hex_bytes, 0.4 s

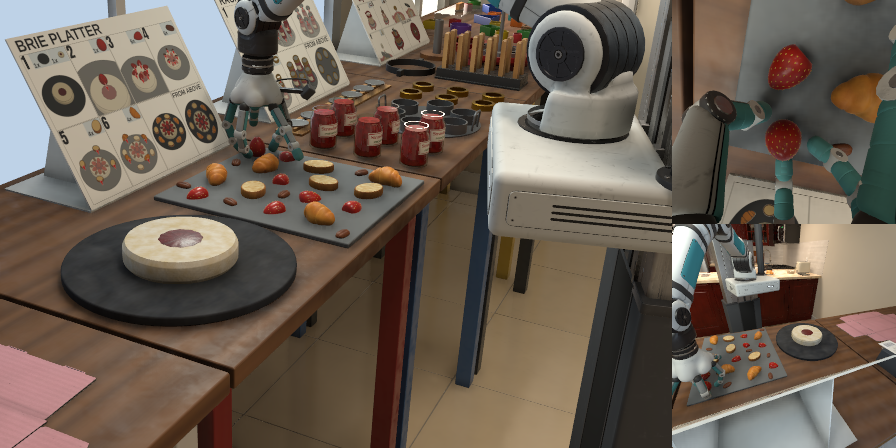R -130 526 1564, 0 100 0, -89 0 -45, 47, tips 0 -32 146, 113 -37 129, 19 26 146, -19 26 146, -113 -37 129. Camera 1413, 2 40 92, 100 -4 0

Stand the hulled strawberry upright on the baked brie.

800800800800800800C268008477F98008008007E17C87FF82C7C87FF800800800
